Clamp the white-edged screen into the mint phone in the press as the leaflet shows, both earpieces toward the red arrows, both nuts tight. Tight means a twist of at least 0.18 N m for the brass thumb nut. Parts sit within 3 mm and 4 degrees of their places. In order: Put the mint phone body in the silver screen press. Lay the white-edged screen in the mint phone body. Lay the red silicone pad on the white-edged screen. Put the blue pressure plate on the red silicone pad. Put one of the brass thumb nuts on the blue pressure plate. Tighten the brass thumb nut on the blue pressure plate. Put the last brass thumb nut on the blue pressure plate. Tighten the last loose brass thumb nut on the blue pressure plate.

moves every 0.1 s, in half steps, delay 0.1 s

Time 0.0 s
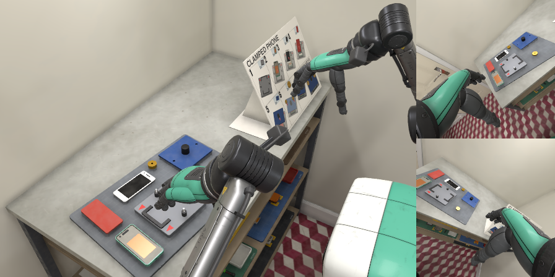C540 R558618423499600500424499564096t515488623i521606624m504606625r487607622l472604602e628635422 L492631351500600500576500435096t515512623i521394624m504394625r487393622l472396602e479633276

hold
R503492498 L503492498
R506474494501500502500e504478495 L504474495501500502500e504480500
R506456494e508460493 L506456494e510462497
R507444491e503450494 L508444493e512452497
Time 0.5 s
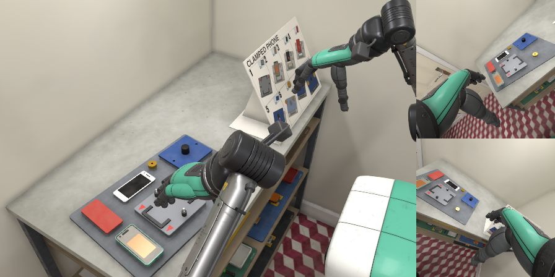C540 R559614422499600501424499564096t515488623i521606624m504606625r487607622l472604602e628633422 L492627350499600500576501435096t515512623i521394624m504394625r487393622l472396602e479632276

R504446495e494454494 L505444497e510456501
R498456501e495460496 L498454501e510462501
R496468505e499468498 L495468503500500500500e506470499
R496468505e499468498 L496470505e504472500
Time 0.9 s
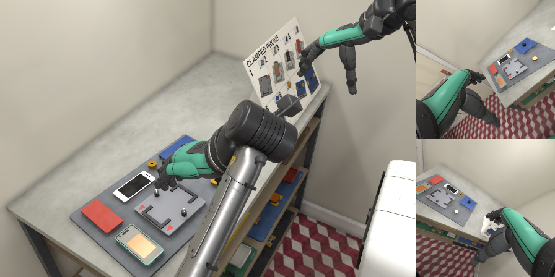C540 R560603421499600501424499564096t515488623i521606624m504606625r487607622l472604602e628623420 L493616350499600500576501435096t515512623i521394624m504394625r487393622l472396602e482621276

R497466502e501466497 L498468504500500500500e505470501
R497476502e506470499 L497476502e503474498
R496494505499500498500e507484500 L497494502499500498500e501486495
L497504502e499498498
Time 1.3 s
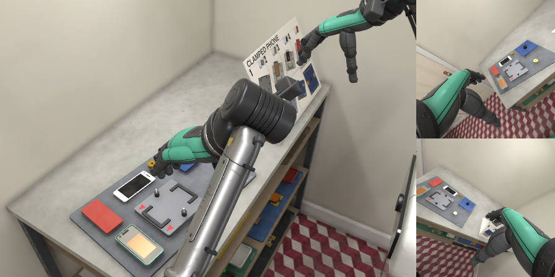C540 R559597422499600501424499565096t515488623i521606624m504606625r487607622l472604602e628616420 L492610350499600500576501435096t515512623i521394624m504394625r487393622l472396602e483615276

hold
hold
R501496497
R502496496
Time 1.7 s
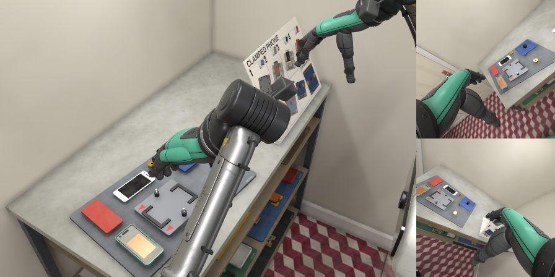C540 R558598423500600500424500565096t515488623i521606624m504606625r487607622l472604602e629615420 L492611351500600499576500435096t515512623i521394624m504394625r487393622l472396602e483615275

B503500499
B508500496
B515500492
B521500489
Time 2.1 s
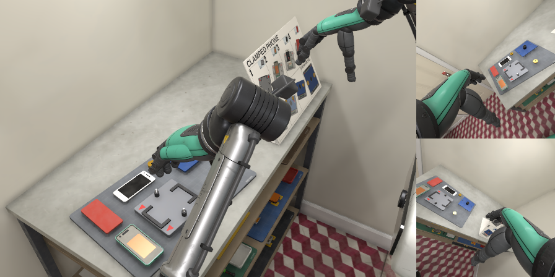C540 R558598424499600500424499565096t515488623i521606624m504606625r487607622l472604602e628615421 L491610352500600500576500434096t515512623i521394624m504394625r487393622l472396602e481615277

B526500487
B530499485
B533499483
B536499481
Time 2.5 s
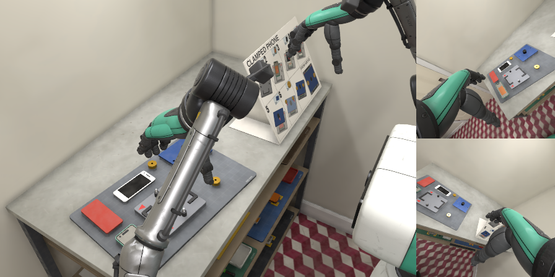C540 R554598434500600500427499568096t515488623i521606624m504606625r487607622l472604602e625615427 L484611365500600500573500431096t515512623i521394624m504394625r487393622l472396602e473615289

B537499481
B537499481
B536500482
B533500483
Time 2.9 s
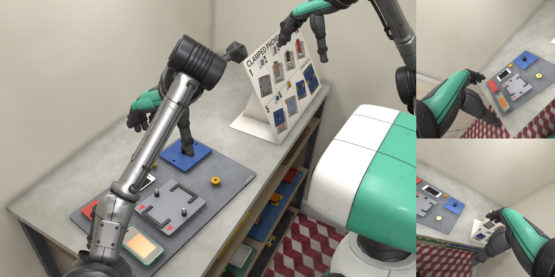C540 R550598447500600500431500572096t515488623i521606624m504606625r487607622l472604602e621615436 L476611383500600500569500427096t515512623i521394624m504394625r487393622l472396602e461615307

B529499485
B525499487
B520500490
B513500493
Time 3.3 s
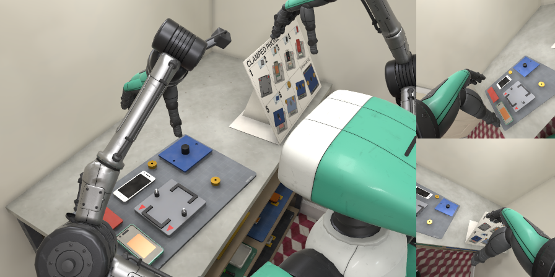C540 R548598457500600500434500575096t515488623i521606624m504606625r487607622l472604602e617615443 L471611396500600500566500424096t515512623i521394624m504394625r487393622l472396602e452615322

B507500497
hold
hold
hold
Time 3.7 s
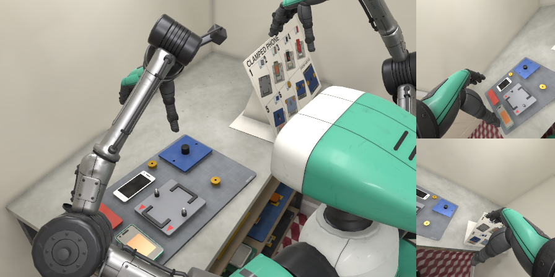C540 R547598459500600500435500576096t515488623i521606624m504606625r487607622l472604602e616615446 L470611399500600500565500424096t515512623i521394624m504394625r487393622l472396602e449615326

hold
hold
E496510
E486535
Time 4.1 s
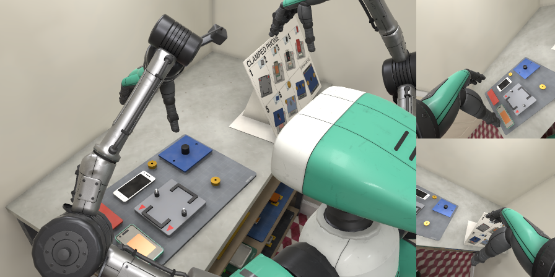C540 R547598459500600500435500576096t515488623i521606624m504606625r487607622l472604602e616615445 L470611399500600500565500424096t515512623i521394624m504394625r487393622l472396602e449615326

E472568
E460599
E452618
E452619
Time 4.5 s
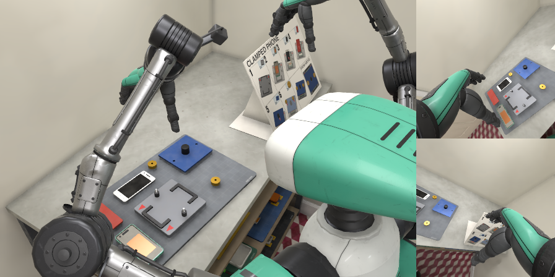C540 R547598459500600500435500576096t515488623i521606624m504606625r487607622l472604602e616615445 L470611399500600500565500424096t515512623i521394624m504394625r487393622l472396602e449615326

E459601
E472568
hold
hold
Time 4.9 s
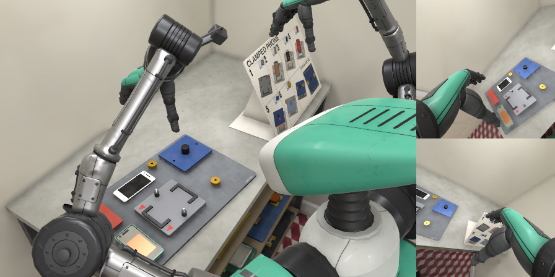C540 R547598459500600500435500576096t515488623i521606624m504606625r487607622l472604602e616615445 L470611399500600500565500424096t515512623i521394624m504394625r487393622l472396602e449615326

hold
hold
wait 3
Lm500503500
Li498500500m500520498r500513502l500503502
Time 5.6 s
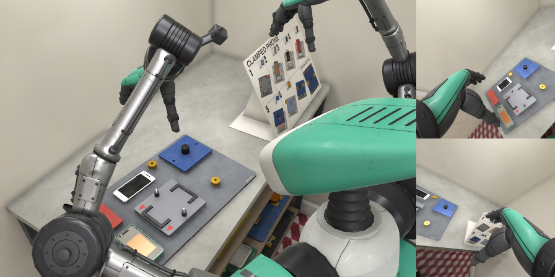C540 R547598459500600500435500576096t515488623i521606624m504606625r487607622l472604602e616615445 L470611399500600500565500424096t515512623i521394624m504394625r487393622l472396602e449615326

Li496500500m500547483r501546492l502524507
Li495500500m502555459r502561468l506556494
Lm503538454r502549450l507560465
Li498500500m502515468r502521458l504537454
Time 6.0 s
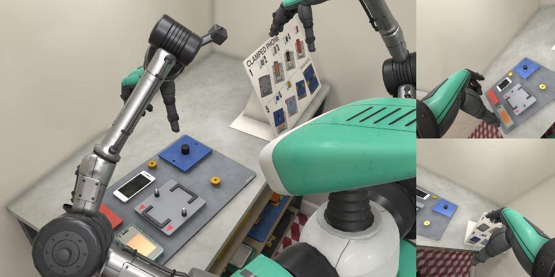C540 R547598459500600500435500576096t515488623i521606624m504606625r487607622l472604602e616615445 L470611399500600500565500424075t515512623i517395624m505450596r488450602l476440605e449615326

Ll501508468
Ll500499486
Lm500500499r500499495l501499494
hold
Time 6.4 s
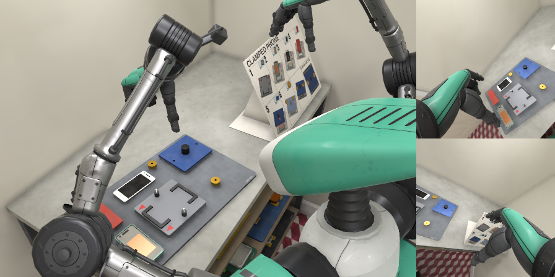C540 R547598459500600500435500576096t515488623i521606624m504606625r487607622l472604602e616615445 L470611399500600500565500424072t515512623i515394624m506457575r490461569l479461561e449615326

Ri501500500r500487501l500497502
Ri502500500m501500500r500460494l502476507
Ri502500500m502500500r502439468l506444494
Rm502500500r503450451l507440465
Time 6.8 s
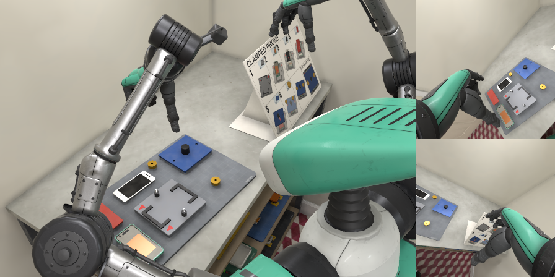C540 R547598459500600500435500576096t515488623i523605624m505606625r487577620l473588609e616615445 L470611399500600500565500424072t515512623i515394624m506457574r490460567l479461559e449615326

Rr502476457l504463454
Rr501495479l501492468
Rl500501486
Rr500501495l501501494 Lt500499500i500501500
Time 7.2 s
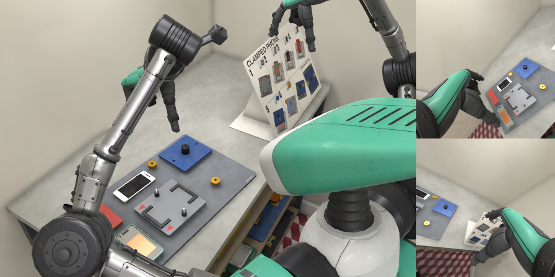C540 R547598459500600500435500576096t515488623i523606624m506606625r490539571l478539564e616615445 L470611399500600500565500424072t515512623i515394624m506457574r490460567l479461559e449615326

L498508499500504500500t500494502i500506502e497502491
L493518496500512500500t500488501i500511501e490510479
L485540490500524500500t500485501i500515501e480530465
Rr500500499 L479562484500538500500
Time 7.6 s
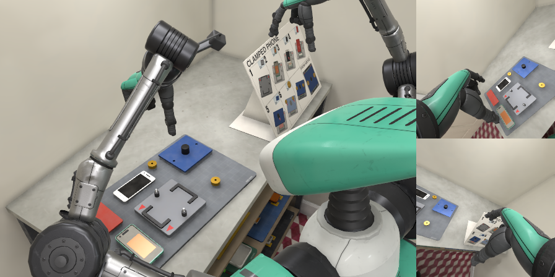C540 R547598459499600500435499576096t515488623i523606624m506606625r490540567l479539559e616615445 L469613398499600500560500420058t515503625i515404626m506457574r490460567l479461559e448616324

L473586480501552498500t500494500i500506500m500500499r500500499
L467600478501562498500t499500500i500501500m500499500
L464610474501566498500t500499500m500499500
L464612472501568498500m500500501e496572407
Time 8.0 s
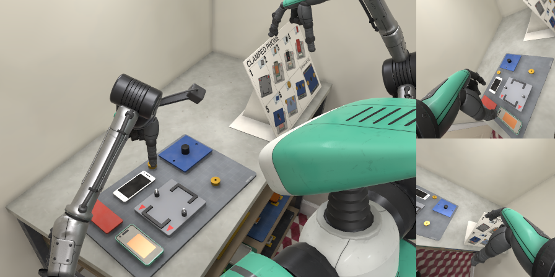C540 R547598459500600500435500576096t515488623i523606624m506606625r490540566l479539559e616615445 L463633394500600500524500403047t515496625i516412625m506456574r490460566l479461559e442632310

L463614473500570500500t500499500m500501500e505556415
L464614474500570500500
L464614474501568498500
L464610474501566498500
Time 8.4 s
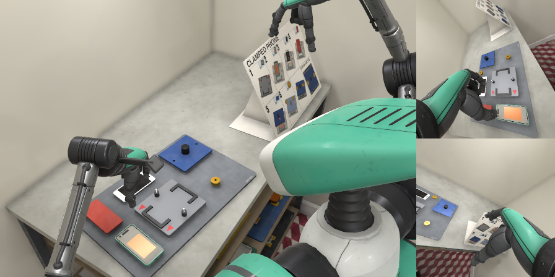C540 R547598459500600500435500576096t515488623i523606624m506606625r490540566l479539559e616615445 L455661387500600500467500406046t515495625i515411625m506457574r490460566l479461559e443647289

L471600479500556500500
L479586484500540500500
L487572491500526500500
L493564496500516500500
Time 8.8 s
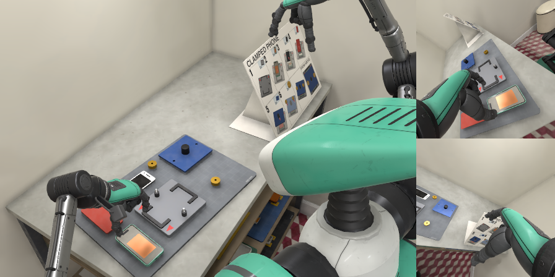C540 R547598459500600500435500576096t515488623i523606624m506606625r490540566l479539559e616615445 L451679383500600500440500420046t515495625i515411625m506457574r490460566l479461559e445652287

L497552498500508500500
L498538499e502500494
L500520500
hold
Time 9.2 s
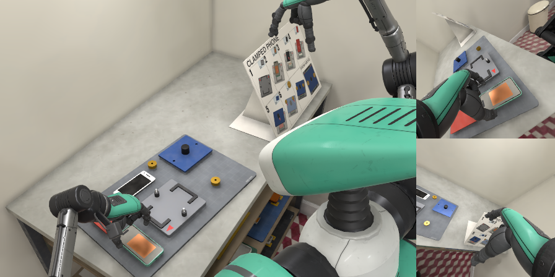C540 R547598459500600500435500576096t515488623i523606624m506606625r490540566l479539559e616615445 L450689383501600500436500423046t515495625i515411625m506457574r490460566l479461559e445654286

hold
L502506497
L501514496499500502500
L501520496
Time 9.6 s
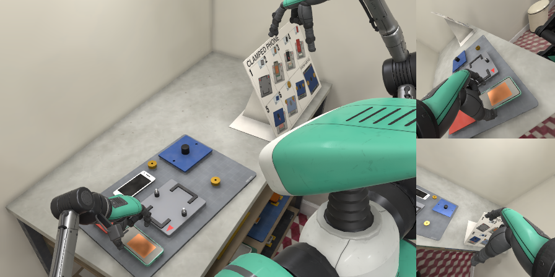C540 R547598459500600500435500576096t515488623i523606624m506606625r490540566l479539559e616615445 L450690382500600500436500423046t515495625i515411625m506457574r490460566l479461559e445654285

L502524497t500499500i500503500
L502522497t500498500
L501516498502500501500t500491500i500510500m500500498r500499498l500500498
L500508500t500497500i499504500m500499500r500499500l500500501
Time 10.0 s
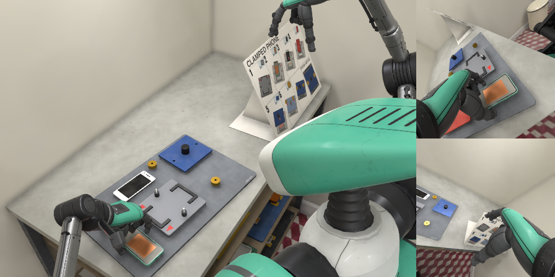C540 R547598459500600500435500576096t515488623i523606624m506606625r490540566l479539559e616615445 L450695382499600500436499423041t515492625i516416625m506457574r490460565l479461559e446654284

Lt500493500i499505500m500500501r500500501l500500501
Lt500501500i500501500m500500501
Lt500492499i501510499m500500499r500500499l500500499
Lt501483498i502519497m500500497r500500497l500500497
L500498500t501477497i502523496m500500497l501500497
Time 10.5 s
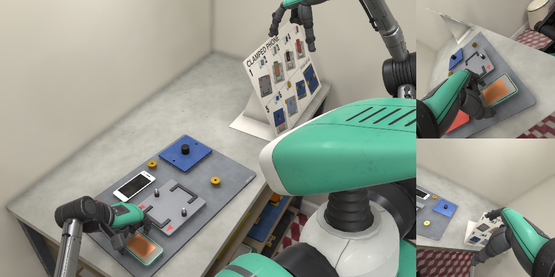C540 R547598459500600500435500576096t515488623i523606624m506606625r490540566l479539559e616615445 L450695382499600500436499423036t515489625i515419625m506457574r490460566l479461559e446655284

L500488500m500500497r500500497l501499497
L500474500t502475496i502524496m500500497r500500497
L503454499m500500497r500500497l500500498
L505436503500496500500m500500497r500500497l500500498
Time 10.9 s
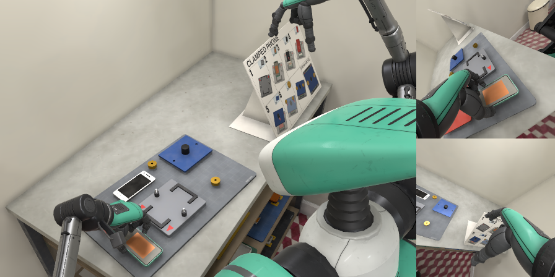C540 R547598459500600500435500576096t515488623i523606624m506606625r490540566l479539559e616615445 L450693382499600500436499423034t515488625i515421625m506456570r490460562l479460556e446654284

L512430518501470498500m500500497l500500498
L523438534502440497500i503524495m500500497r500499497l500499498
L531462544502418497500
L535484549503408495500m500500497r500499498l500499498
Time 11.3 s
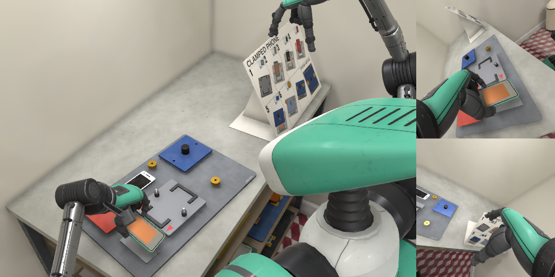C540 R547598459500600500435500576096t515488623i523606624m506606625r490540566l479539559e616615445 L453680386500600500454501411034t515488625i514421625m506456566r490460559l479460553e445651285

L537496553503406492500
L539500554503404492500e487504561
L538502556502402494500m500499499r499499499l500499499
L538504556502402494500
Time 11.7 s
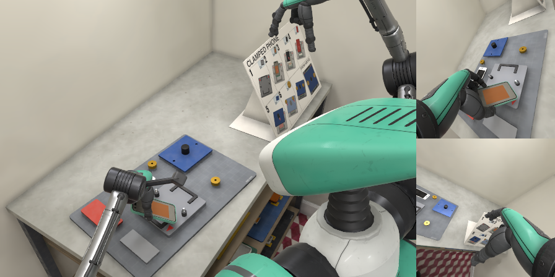C540 R547598459500600500435500576096t515488623i523606624m506606625r490540566l479539559e616615445 L460678397504600503522502402034t515488625i515421625m506456563r490459557l478459551e443652292

L534516546502418494500
L524532532499444497500
L511540517498468499500
L504546505
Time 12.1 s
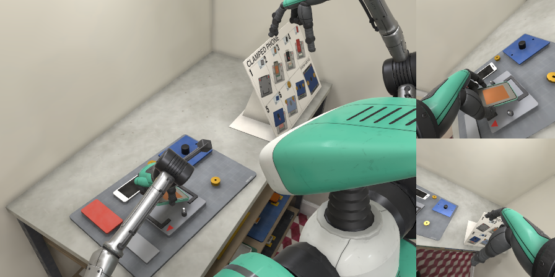C540 R547598459500600500435500576096t515488623i523606624m506606625r490540566l479539559e616615445 L467681407506600507572501431035t515488625i515421625m506455563r490458556l478458551e442655313

L503542499500496500500
L501534498
L500522500
hold
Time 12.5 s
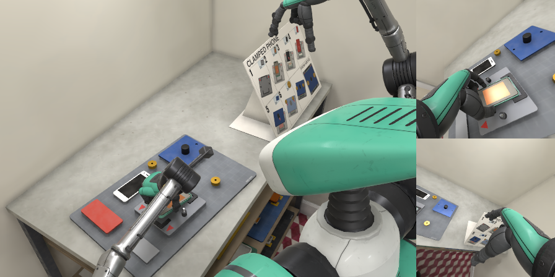C540 R547598459500600500435499576096t515488623i523606624m506606625r490540566l479539559e616615445 L467690408506600507576500435035t515488625i515421625m506455563r490458556l478458551e443659315

hold
hold
hold
hold
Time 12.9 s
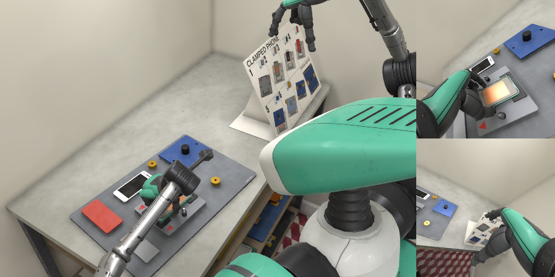C540 R547598459500600500435500576096t515488623i523606624m506606625r490540566l479539559e616615445 L467691408506600507576500435035t515488625i515421625m506455563r490458556l478458551e443660314

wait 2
L498500499509502494500
L498502499515502488500e496498462
L497504498511502490500
L498504499
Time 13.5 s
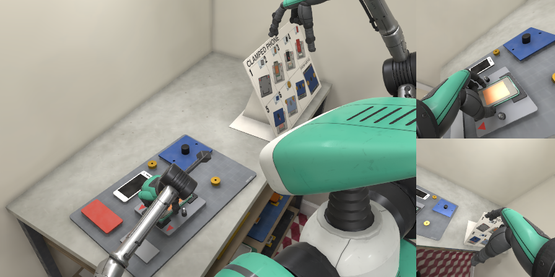C540 R547598459500600500435500576096t515488623i523606624m506606625r490540566l479539559e616615445 L467692408510599512576501435035t515488625i515421625m506455563r490458556l478458551e443660310

hold
L502502501
hold
hold
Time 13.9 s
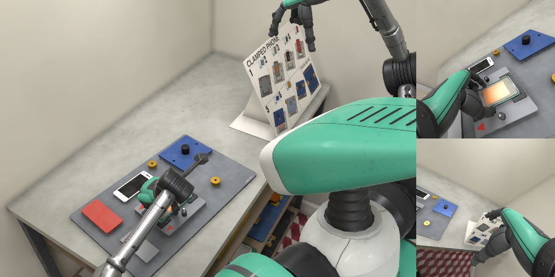C540 R547598459500600500435500576096t515488623i523606624m506606625r490540566l479539559e616615445 L467693408511598514575501434035t515488625i515421625m506455563r490458556l478458551e443660309

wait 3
Lt500487498i501513498r500499500
Lt500499500i500501500r500499500
Lt500501500i500499500r500501500
Lt500501500i500499500r500501500
Lt500502500i500498500
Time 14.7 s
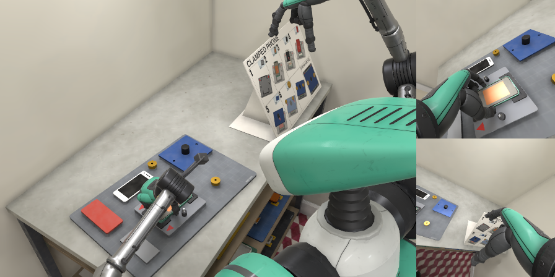C540 R547598459500600500435500576096t515488623i523606624m506606625r490540566l479539559e616615445 L467693408512598514575501434037t515490624i515419625m506455563r490458556l478458551e443660309

Lt500502500i500498500
L500488500498500503500t500505500i500495500m500501504r500501502l500501501
L502472501493500507500m500501506r500501506l501502505
L501450503485500512500t500501500m500500507r500501505l500502504
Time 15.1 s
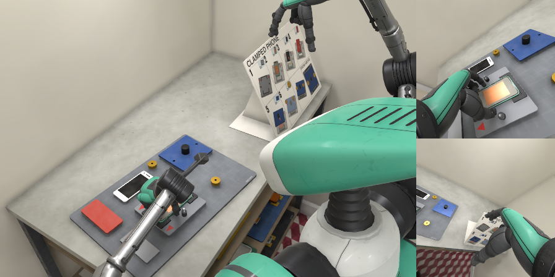C540 R547598459500600500435500576096t515488623i523606624m506606625r490540566l479539559e616615445 L467692408511599513575501434041t515492624i515416625m506456564r490459557l478458551e443660309

L495438508481500514500t500500499m500500506l501502504
L475442524484500513500t500499500m500500505r500500502l501502503
L450460544489500510500m500500504r500500502l501501503
L425480561r500500502
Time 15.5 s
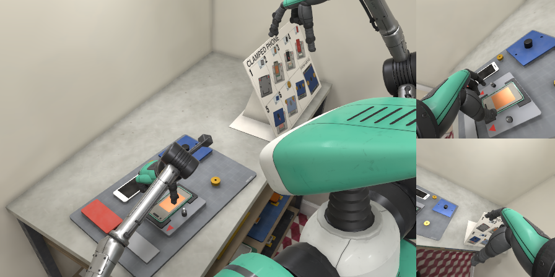C540 R547598459500600500435499576096t515488623i523606624m506606625r490540566l479539559e616615445 L464681410502600502575500434044t515494624i515414625m506456572r490460562l479461556e443654320

L411494566499498502500r500500502e506488530
L417510561r500500502l500500501e505492525
L434522550r500500502l500500501
L457540534
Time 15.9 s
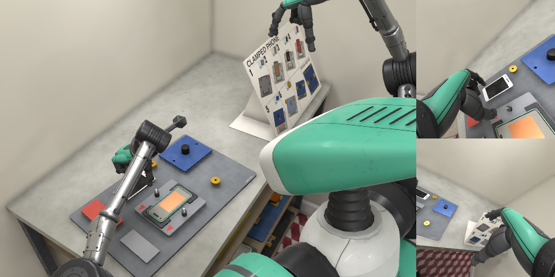C540 R547598459500600500435499576096t515488623i523606624m506606625r490540566l479539559e616615445 L447679423500600499576499435043t515493624i515414625m506456574r490460565l479462558e444651327

L476550518l500499501
L490546508
L497532501
L498518499
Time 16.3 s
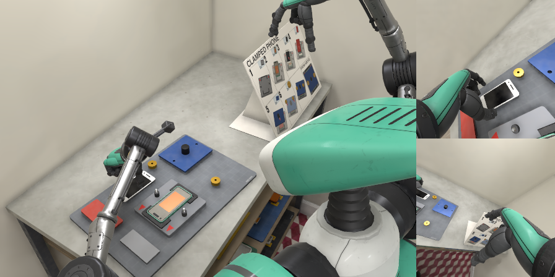C540 R547598459500600500435500576096t515488623i523606624m506606625r490540566l479539559e616615445 L440688427500600499576500435043t515493624i515414625m506456574r490460566l478461560e445655329

hold
hold
L503500499
hold
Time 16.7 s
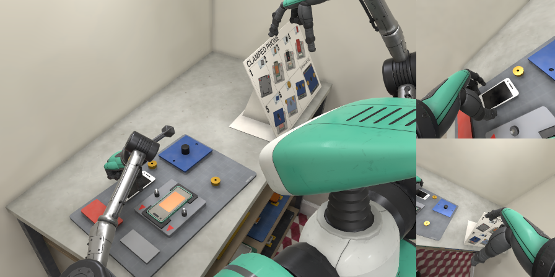C540 R547598459500600500435500576096t515488623i523606624m506606625r490540566l479539559e616615445 L440690427500600500576500435043t515493624i515414625m506456574r490460566l478461560e445656328

L500506500
L500514500
L500520500
L501524498t500498500i501502500
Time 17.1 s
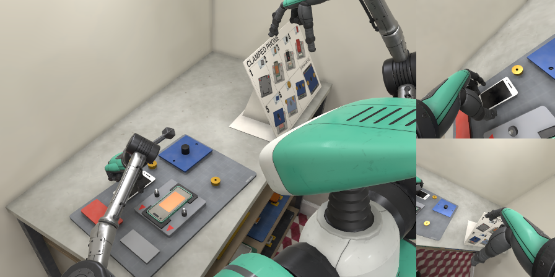C540 R547598459500600500435500576096t515488623i523606624m506606625r490540566l479539559e616615445 L440692427500600500576500435043t515493624i515414625m506456574r490460566l478461560e445657328

L501522498t500497500i501504500
L500516500t500493500i501508500m500500497r500500497l501500498
L500508500t500497500i500504500m500501500r500500501l501500500
Lt500496500i500505500m500500501r500500501
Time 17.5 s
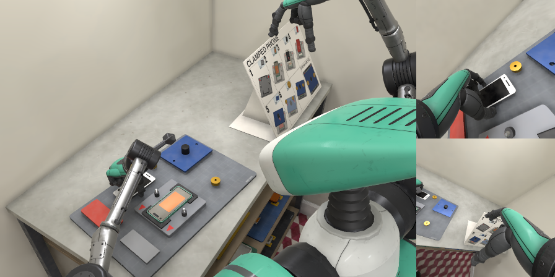C540 R547598459500600500435500576096t515488623i523606624m506606625r490540566l479539559e616615445 L440696427500600500576500435037t515489624i515418625m506456573r490460565l479461559e445659328

Lt500497500i500505500
Lt500497500
Lt500496500i500501500
Lt500501500
Lt500496500i500505500m500500499r500500499l500500499
Lt501492499i501510499m500500497r500500497l500500497
Lt501490499i501511499
L498500499t501489499i501511499m500500497r500500497l501500497
